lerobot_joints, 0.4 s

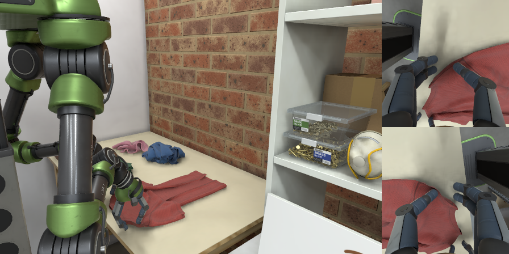R joints -58 -36 138 -37 -86 -115, 231 -105 32, 0 0 -100, -98 18 0, 30, tips 0 -24 146, 12 23 147, -12 23 147. L joints -49 -38 139 -34 -79 -121, 244 127 32, 0 0 -100, 98 18 0, 30, tips 0 24 145, 12 -23 147, -12 -23 147. Torso joints 603. Base. Camera -131 -867 587, 61 75 -27, 78 -63 0
{"right_j1.pos": -57.8, "right_j2.pos": -36.2, "right_j3.pos": 138.3, "right_j4.pos": -36.7, "right_j5.pos": -85.6, "right_j6.pos": -114.7, "right_grip.pos": 23, "right_thumb_x.pos": 0.0, "right_thumb_y.pos": -23.7, "right_thumb_z.pos": 145.7, "right_index_x.pos": 11.5, "right_index_y.pos": 23.3, "right_index_z.pos": 146.6, "right_middle_x.pos": -11.5, "right_middle_y.pos": 22.8, "right_middle_z.pos": 146.6, "left_j1.pos": -48.5, "left_j2.pos": -38.1, "left_j3.pos": 139.1, "left_j4.pos": -34.0, "left_j5.pos": -79.3, "left_j6.pos": -121.3, "left_grip.pos": 24, "left_thumb_x.pos": 0.0, "left_thumb_y.pos": 24.1, "left_thumb_z.pos": 145.0, "left_index_x.pos": 11.5, "left_index_y.pos": -22.6, "left_index_z.pos": 146.8, "left_middle_x.pos": -11.5, "left_middle_y.pos": -23.4, "left_middle_z.pos": 146.5, "t1.pos": 603.1, "forward.pos": 0.0, "left.pos": 0.0, "turn_left.pos": 0.0}

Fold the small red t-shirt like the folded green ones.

{"right_j1.pos": -50.5, "right_j2.pos": -36.1, "right_j3.pos": 143.3, "right_j4.pos": -34.8, "right_j5.pos": -86.6, "right_j6.pos": -122.3, "right_grip.pos": 24, "right_thumb_x.pos": 0.0, "right_thumb_y.pos": -24.0, "right_thumb_z.pos": 145.7, "right_index_x.pos": 11.5, "right_index_y.pos": 23.4, "right_index_z.pos": 146.3, "right_middle_x.pos": -11.5, "right_middle_y.pos": 23.1, "right_middle_z.pos": 146.7, "left_j1.pos": -40.9, "left_j2.pos": -37.6, "left_j3.pos": 143.9, "left_j4.pos": -31.2, "left_j5.pos": -80.7, "left_j6.pos": -129.2, "left_grip.pos": 24, "left_thumb_x.pos": 0.0, "left_thumb_y.pos": 24.5, "left_thumb_z.pos": 145.0, "left_index_x.pos": 11.5, "left_index_y.pos": -22.7, "left_index_z.pos": 146.7, "left_middle_x.pos": -11.5, "left_middle_y.pos": -23.5, "left_middle_z.pos": 146.5, "t1.pos": 603.1, "forward.pos": -0.1, "left.pos": 0.0, "turn_left.pos": 0.0}
